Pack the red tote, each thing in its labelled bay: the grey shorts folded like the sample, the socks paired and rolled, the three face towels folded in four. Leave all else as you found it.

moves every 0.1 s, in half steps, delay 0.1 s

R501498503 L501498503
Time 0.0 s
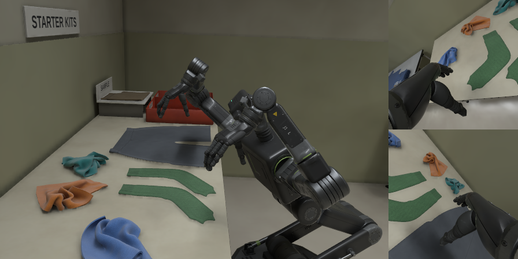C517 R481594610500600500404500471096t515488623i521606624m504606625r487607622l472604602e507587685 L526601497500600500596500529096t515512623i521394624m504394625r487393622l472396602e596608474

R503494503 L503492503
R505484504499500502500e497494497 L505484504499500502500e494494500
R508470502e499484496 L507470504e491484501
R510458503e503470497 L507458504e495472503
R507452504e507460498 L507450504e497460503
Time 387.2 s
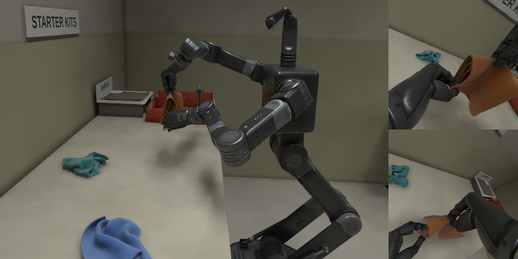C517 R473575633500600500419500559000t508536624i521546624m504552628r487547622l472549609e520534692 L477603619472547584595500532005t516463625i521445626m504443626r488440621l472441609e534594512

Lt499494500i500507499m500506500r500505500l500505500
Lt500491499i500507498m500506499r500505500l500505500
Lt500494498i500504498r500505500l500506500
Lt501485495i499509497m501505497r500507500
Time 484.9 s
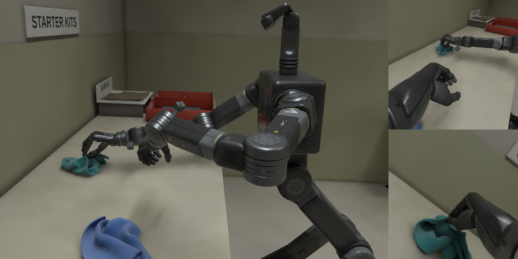C517 R393631583431571488430430487000t515537625i517550625m504548625r488547622l472549609e515609624 L477605512534582546581500441026t515473625i521433625m504433625r488432621l473430609e540569425

R501494503
hold
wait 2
R503488503
R505480504
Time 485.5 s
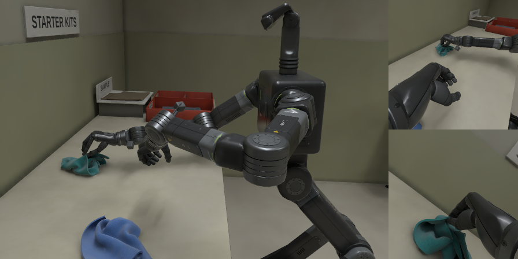C517 R393631583431571488430430487000t515537625i517550625m504548625r488547622l472549609e515609624 L477605512534582546581500441026t515473625i521433625m504433625r488432621l473430609e540569425

R506470502499500497500
R509464499500500494500t502523491i503488495m500494497
R510452501500500494500t501516495i503491497m500496498e485460539
R515446501502500492500t501514495i502492497e486456544
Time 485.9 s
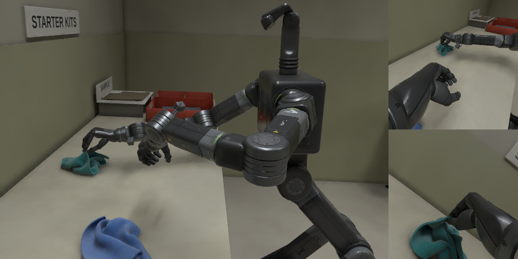C517 R393626583432572488429431487000t515537625i518551626m504549625r488547622l472549609e514607628 L477605512534582546581500441026t515473625i521433625m504433625r488432621l473430609e540569425

R518436502501500490500t500515495
R523430499502498488500t500518494i499490496
R525422500502498486500t500516495i500492497
R530418499503500484500t500518494i500491497
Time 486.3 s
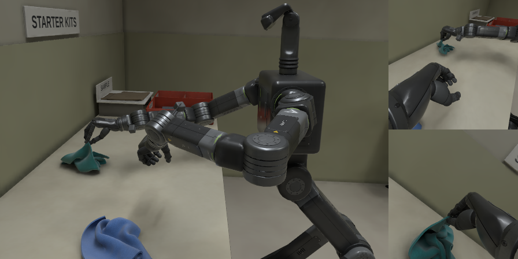C517 R397615583436576488425435486000t517536626i521550625m504548625r488547622l472549609e511598636 L477605512534582546581500441026t515473625i521433625m504433625r488432621l473430609e540569425

R534416498503500484500t500520493i499490496m501496498
R539418498503500484500t500523492i498489496m501495498
R540418498503500484500t500524490i498487494m501495497e490440524
R540418498503500484500t501526490i498485494m500494497
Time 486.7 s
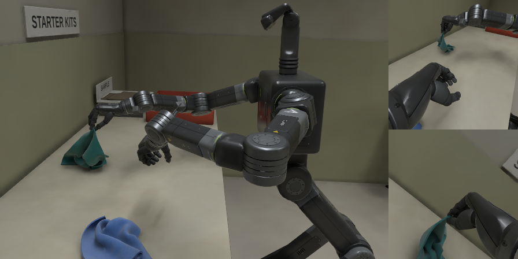C517 R403601582444582490419443485000t517538625i521551626m504548625r488547622l472549609e509588642 L477605512534582546581500441026t515473625i521433625m504433625r488432621l473430609e540569425

R540418500503500484500
R543422497502498482500t501525490
R543422497502500482500t501519493i502488496m501496498
R546422496504500482500t501517494i503489496
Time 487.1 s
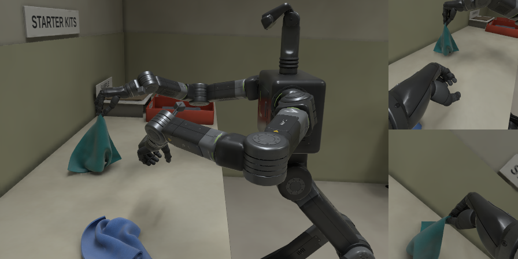C517 R411586582453588491414452484000t515539625i517551626m503547625r488547622l472549609e507578645 L477605512534582546581500441026t515473625i521433625m504433625r488432621l473430609e540568425

R548422495504500480500t501519493i502488496
R549424493504500480500t501522492i500487495m500495498
R551426493502500480500t500524490i499486494m500494497e490440492
R553430492502500480500t500526489i498485493
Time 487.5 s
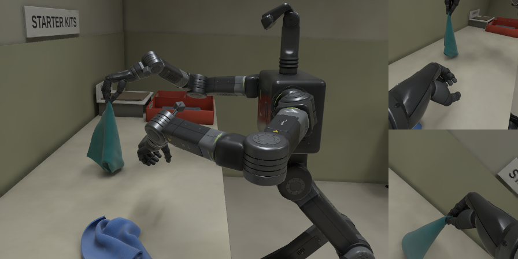C517 R418574581463593493409462483000t517538626i521551626m504548625r488547622l472549609e505568645 L477605512534582546581500441026t515473625i521433625m504433625r488432621l473430609e540568425

R557432493504500480500
R562436491504500480500
R566442492504500480500t503521492i503484495m501496498
R568448491503500478500t503523491i503483494
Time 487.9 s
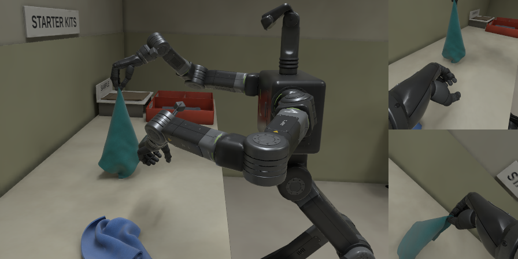C517 R430560579476597496405476482000t515540625i517553626m503546625r488547622l472549609e504558643 L477605512534582546581500441026t515473625i521433625m504433625r488432621l473430609e540569425

R568454493502500480500t502524490m501495497
R566462492502500480500
R561468493503500484500
R557474493503500484500
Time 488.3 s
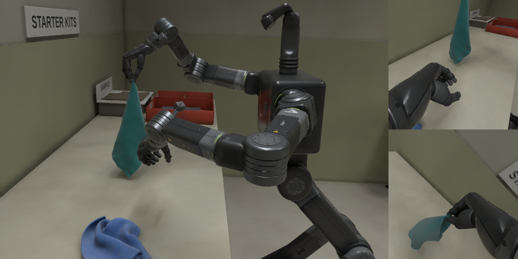C517 R443552577489599498402488482000t518540625i524551626m503546625r488547622l472549609e503551641 L477605512534582546581500441026t515473625i521433625m504433625r488432621l473430609e540569425

R548480495502500488500e503474497
R541484497501500490500t499522491i495486494m502496498e506470502
R532488498501500492500t498516494i496489496m501498499e508470509
R525494500502500494500t499512496i498490497e505480504
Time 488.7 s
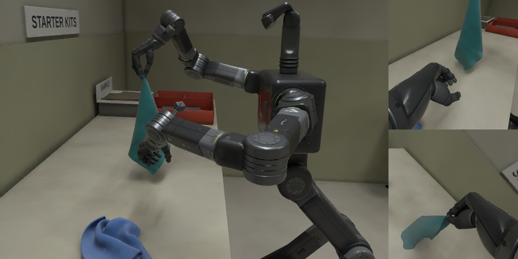C517 R453548576497600500402497482000t517540625i522551626m503546624r488547622l472549609e504545640 L477604512534582546581500441026t515473625i521433625m504433625r488432621l473430609e540568425

R514492502501500496500e503486499
Re502494501
R503498503
hold
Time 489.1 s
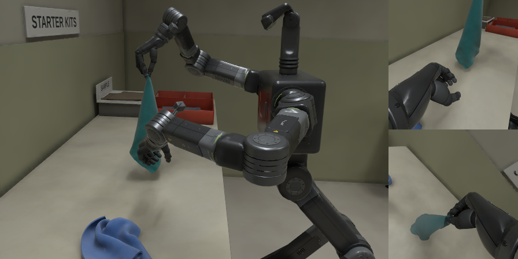C517 R456547576500600501402500482000t517540625i522552626m504546625r488547622l472549609e505543641 L477605512534582546581500441026t515473625i521433625m504433625r488432621l473430609e540568425

hold
hold
hold
hold
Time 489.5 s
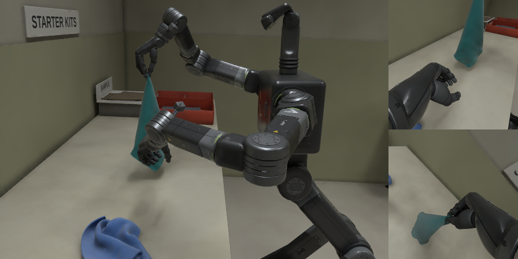C517 R456547576500600501402500482000t517540625i522552626m504546625r488547622l472549609e505543641 L477605512534582546581500441026t515473625i521433625m504433625r488432621l473430609e540569425

hold
hold
hold
hold
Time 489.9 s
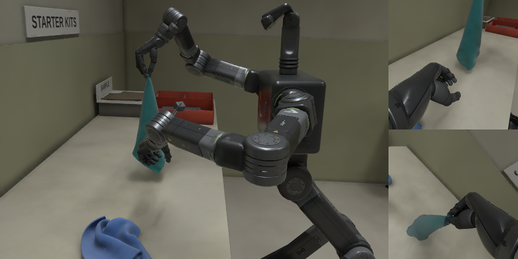C517 R456547576500600501402500482000t517540625i522552626m504546625r488547622l472549609e505543641 L477605512534582546581500441026t515473625i521433625m504433625r488432621l473430609e540569425

hold
hold
hold
hold
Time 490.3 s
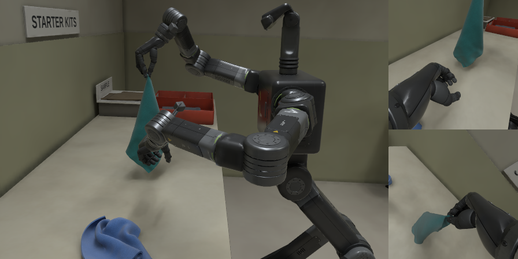C517 R456547576500600501402500482000t517540625i522552626m504546625r488547622l472549609e505543641 L477605512534582546581500441026t515473625i521433625m504433625r488432621l473430609e540569425

hold
hold
hold
hold
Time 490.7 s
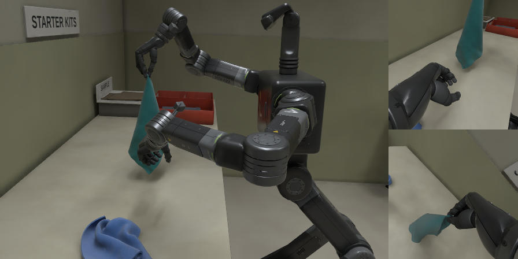C517 R456547576500600501402500482000t517540625i522552626m504546625r488547622l472549609e505543641 L477605512534582546581500441026t515473625i521433625m504433625r488432621l473430609e540569425

hold
hold
hold
hold
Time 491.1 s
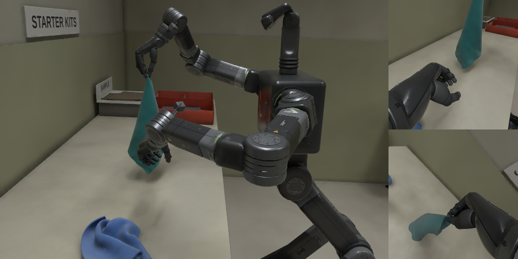C517 R456547576500600501402500482000t517540625i522552626m504546625r488547622l472549609e505543641 L477605512534582546581500441026t515473625i521433625m504433625r488432621l473430609e540569425

hold
hold
hold
hold
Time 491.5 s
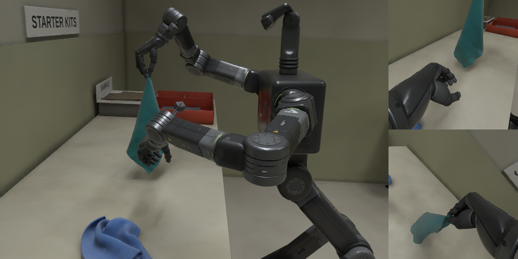C517 R456547576500600501402500482000t517540625i522552626m504546625r488547622l472549609e505543641 L477605512534582546581500441026t515473625i521433625m504433625r488432621l473430609e540569425

hold
hold
hold
hold
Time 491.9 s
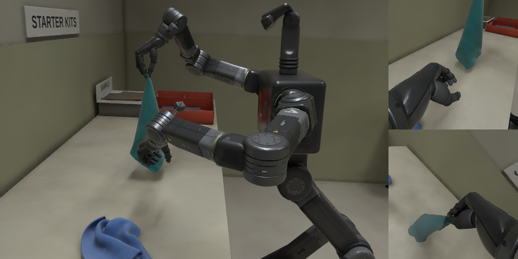C517 R456547576500600501402500482000t517540625i522552626m504546625r488547622l472549609e505543641 L477605512534582546581500441026t515473625i521433625m504433625r488432621l473430609e540569425

hold
hold
hold
hold
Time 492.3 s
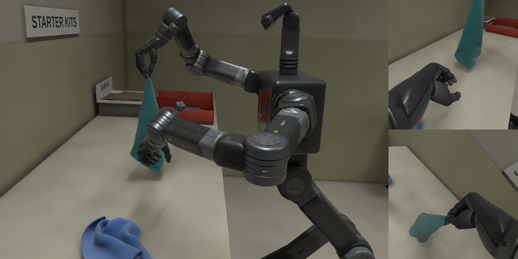C517 R456547576500600501402500482000t517540625i522552626m504546625r488547622l472549609e505543641 L477605512534582546581500441026t515473625i521433625m504433625r488432621l473430609e540569425

hold
hold
hold
hold
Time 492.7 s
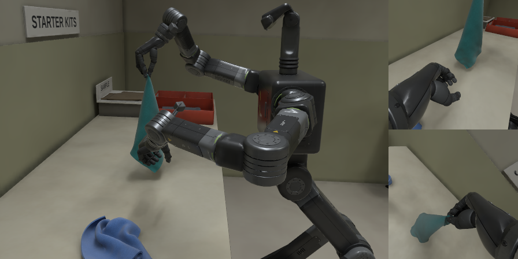C517 R456547576500600501402500482000t517540625i522552626m504546625r488547622l472549609e505543641 L477605512534582546581500441026t515473625i521433625m504433625r488432621l473430609e540569425

hold
hold
hold
hold
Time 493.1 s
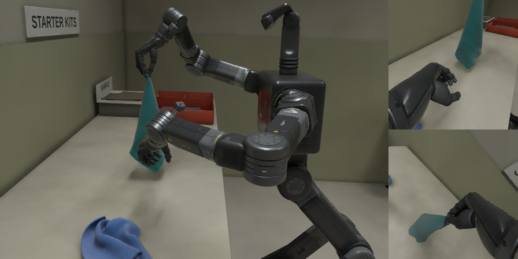C517 R456547576500600501402500482000t517540625i522552626m504546625r488547622l472549609e505543641 L477605512534582546581500441026t515473625i521433625m504433625r488432621l473430609e540569425

hold
hold
hold
hold
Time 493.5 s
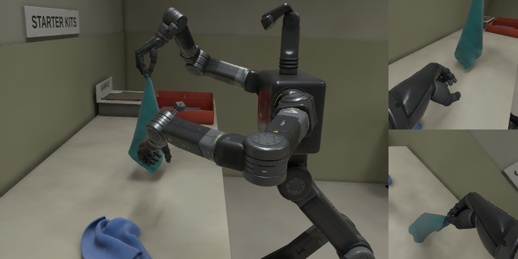C517 R456547576500600501402500482000t517540625i522552626m504546625r488547622l472549609e505543641 L477605512534582546581500441026t515473625i521433625m504433625r488432621l473430609e540569425

hold
hold
hold
hold
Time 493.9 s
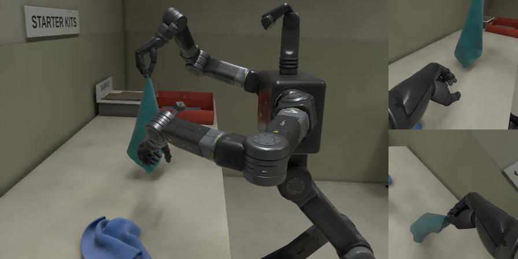C517 R456547576500600501402500482000t517540625i522552626m504546625r488547622l472549609e505543641 L477605512534582546581500441026t515473625i521433625m504433625r488432621l473430609e540569425

hold
hold
hold
hold
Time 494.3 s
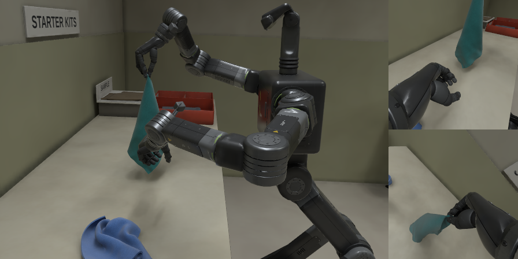C517 R456547576500600501402500482000t517540625i522552626m504546625r488547622l472549609e505543641 L477605512534582546581500441026t515473625i521433625m504433625r488432621l473430609e540569425

hold
hold
hold
hold
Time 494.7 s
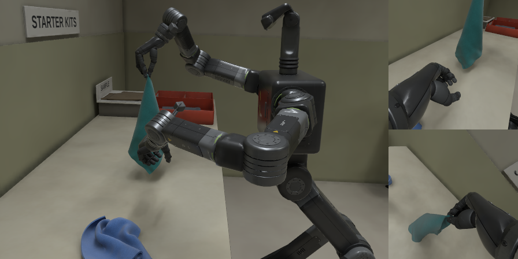C517 R456547576500600501402500482000t517540625i522552626m504546625r488547622l472549609e505543641 L477605512534582546581500441026t515473625i521433625m504433625r488432621l473430609e540569425

hold
hold
hold
R504498501500498500500 L501498503
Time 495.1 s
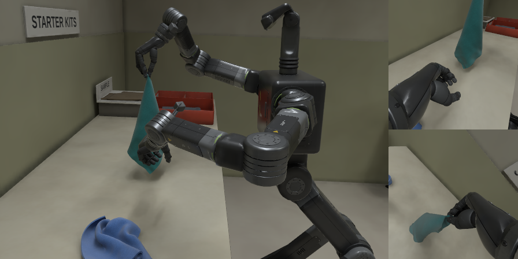C517 R456547576500600501402500482000t517540625i522552626m504546625r488547622l472549609e505543641 L477605512534582546581500441026t515473625i521433625m504433625r488432621l473430609e540569425

R504498501500494500500 L499498502503500499500
R504498501502492501500 L497498503
R506496502501492503500 L495498503
R506496502501490503500 L495496503501502498500
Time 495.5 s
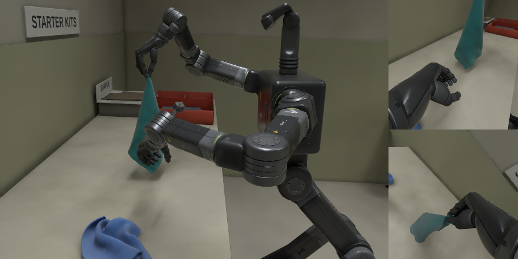C517 R456547575500600501402500479000t517540625i522552626m504546625r488547622l472549609e505543641 L476605512534581547581500441026t515473625i521433625m504433625r488432621l473430609e539569425

R508496502501488503500 L496496501
R508498502502488501500 L495496503503502499500
R508498502504486501500 L493498502503500499500
R506498502504486501500 L491498501503500497500
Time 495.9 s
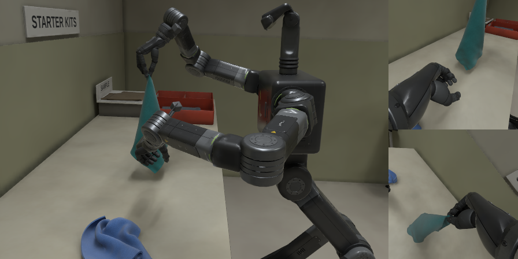C517 R457547575498600502404499472000t517540625i522552626m504546625r488547622l472549609e505543642 L475605512536581547580500440026t515473625i521433625m504433625r488432621l473430609e538569426

R508498501503484503500 L491496503503500497500
R508498501503482503500 L491496503505502497500
R510498501503480503500 L491498503
R510498501503480503500 L491498503503502497500
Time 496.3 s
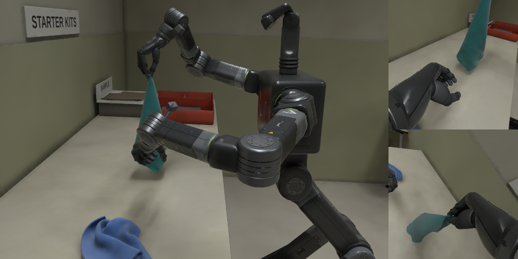C517 R458547575497600505408499462000t517540625i522552626m504546625r488547622l472549609e505544643 L473604512537579549580500440026t515473625i521433625m504433625r488432621l473430609e536570427

R510496501503478503500 L488498505503502497500
R510496501505476504500 L485496506506502496500
R510496501505474504500 L485496506506502496500
R512498502505474504500 L485496506505502497500
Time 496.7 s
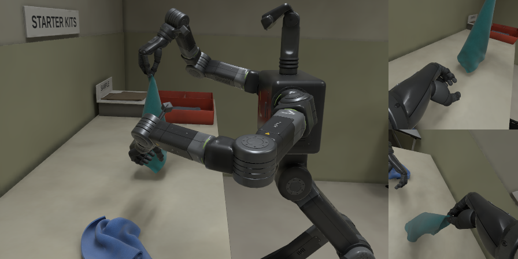C517 R459547575494600507414498449000t517540625i522551626m504546625r488547622l472549609e506545644 L471604513540576551579500439026t515473625i521433625m504433625r488432621l473430609e534571429

R513498500505474504500 L485498506505502497500
R513498500505472504500 L484498505506502496500
R513496500507470504500 L483498507506502496500
R514496502507468504500 L483496507506502496500
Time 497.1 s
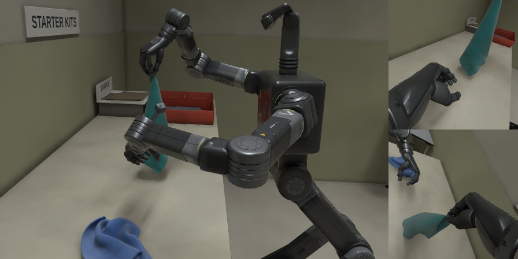C517 R461547575490599509424498435000t517540625i522551626m504546624r488547622l472549609e506546645 L467604513542574553578500438026t515473625i521433625m504433625r488432621l473430609e531573431

R514496502507468504500 L483498507506502496500
R515498501505468504500 L483498507506502494500
R515498501505468504500 L482498509506502494500
R515496501504466506500 L482496509506502496500
